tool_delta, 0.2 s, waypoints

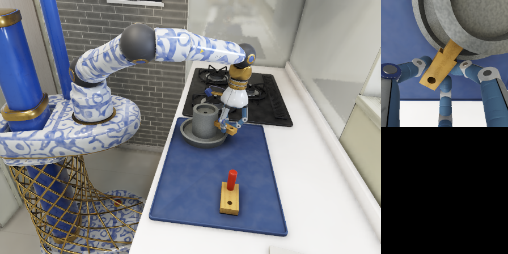R 161 489 764, -6 100 -5, 65 8 76, 23, tips 0 -29 147, 11 10 144, -11 9 143. Base. Camera 1429, 3 55 84, 100 -5 0

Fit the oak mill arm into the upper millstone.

R499500500500500500502t500498500i501500500m499500500 B500500500
